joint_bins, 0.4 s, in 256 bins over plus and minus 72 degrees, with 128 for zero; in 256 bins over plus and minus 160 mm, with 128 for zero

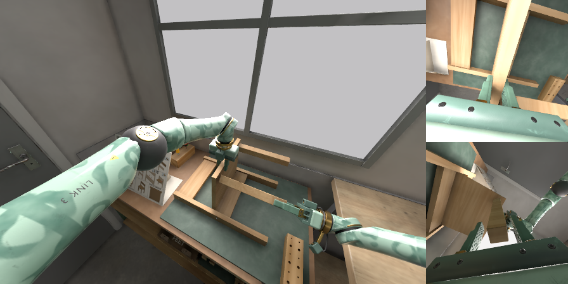R joints 55 65 -101 95 16 56 58, 415 -206 259, 41 91 0, -61 27 74, 60. L joints 93 -10 -117 37 -94 89 -7, 561 -11 275, 0 1 -100, -41 -91 0, 20. Torso joints 452. Base. Head 3 36. Camera 120 5 735, 80 5 -59, 6 -100 0

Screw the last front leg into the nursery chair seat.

145 126 105 128 139 134 204 138 128 128 128 128 128 128 128 0 128 128 128 128 128 128
